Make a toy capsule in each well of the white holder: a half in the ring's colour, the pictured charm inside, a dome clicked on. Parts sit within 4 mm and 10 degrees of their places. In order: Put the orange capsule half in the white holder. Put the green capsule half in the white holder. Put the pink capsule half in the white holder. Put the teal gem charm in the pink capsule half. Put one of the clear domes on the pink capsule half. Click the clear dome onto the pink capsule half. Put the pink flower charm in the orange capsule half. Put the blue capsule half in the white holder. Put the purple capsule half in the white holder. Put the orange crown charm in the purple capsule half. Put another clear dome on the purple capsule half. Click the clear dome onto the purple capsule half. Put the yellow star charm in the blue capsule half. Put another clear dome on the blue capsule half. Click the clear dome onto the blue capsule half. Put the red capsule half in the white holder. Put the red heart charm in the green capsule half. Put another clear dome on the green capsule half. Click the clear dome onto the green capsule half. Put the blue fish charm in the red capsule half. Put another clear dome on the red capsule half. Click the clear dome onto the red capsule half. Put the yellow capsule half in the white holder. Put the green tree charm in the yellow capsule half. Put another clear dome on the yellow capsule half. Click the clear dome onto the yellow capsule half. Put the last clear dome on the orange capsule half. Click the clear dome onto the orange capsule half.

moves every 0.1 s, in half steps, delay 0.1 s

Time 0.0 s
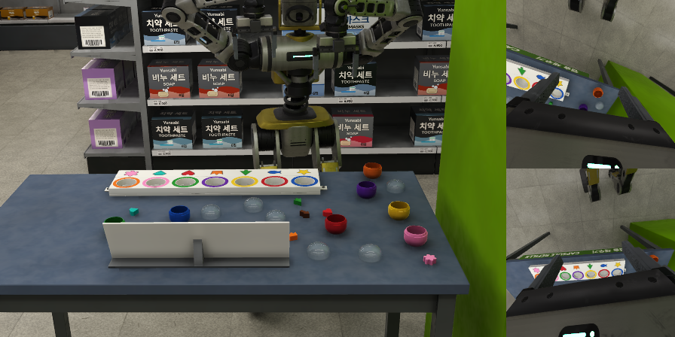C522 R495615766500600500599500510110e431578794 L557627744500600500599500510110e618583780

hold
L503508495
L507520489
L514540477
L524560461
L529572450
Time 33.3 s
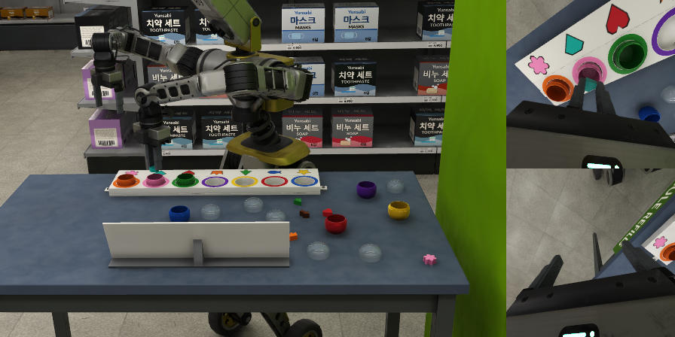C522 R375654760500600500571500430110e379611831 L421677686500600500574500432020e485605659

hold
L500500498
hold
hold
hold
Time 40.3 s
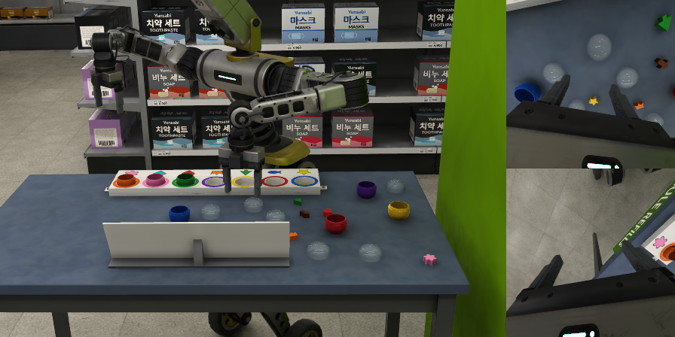C522 R375654760500600500571500430110e379611831 L487677638500600500592501460073e557613653

L587500435500494498500
L586500437500494500500
L588500438498494500500
L588500438499494498500
L587502435500492498500
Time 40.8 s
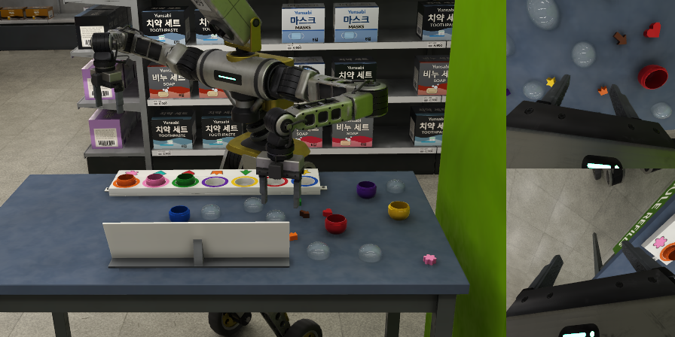C522 R375654760500600500571500430110e379611831 L511677620500600500594500466073e571621661

L587500435500492500500
L588500438500494500500
L586500437498494500500
L587500435499494498500
L587500435499494498500e483486487
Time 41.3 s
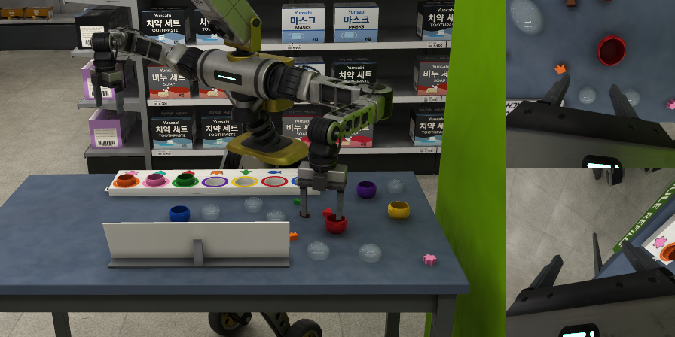C522 R375654760500600500571500430110e379611831 L535677602499600501596501472073e574624663

L588500440498492500500
L585502443498492500500
L563512454
L535518468498498500500
L515516481
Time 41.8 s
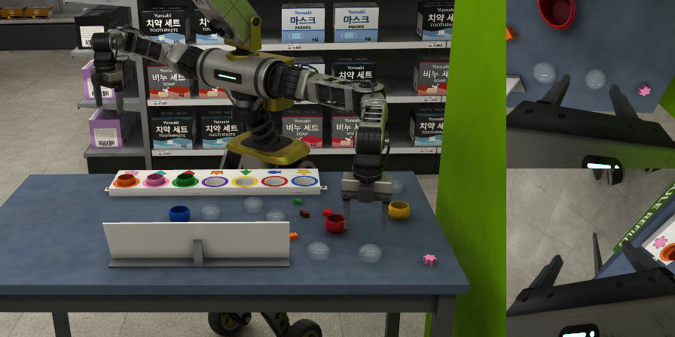C522 R375654760500600500571500430110e379610831 L558678587500600501598500478073e568621658

L504510491
L499506496
hold
hold
hold
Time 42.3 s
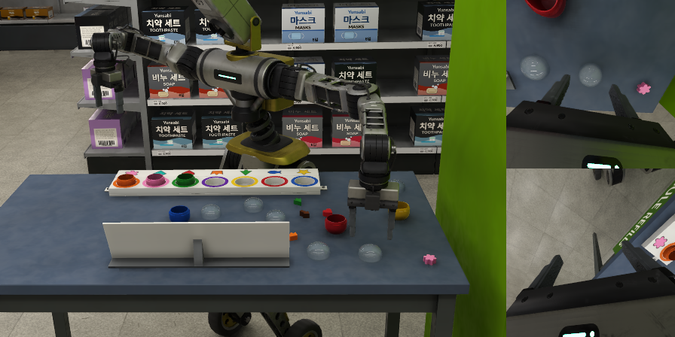C522 R375654760500600500571500430110e379610831 L560681584500600500598500479073e565621656

L498512500
L499528498
L499544498
L498550500
L498540500
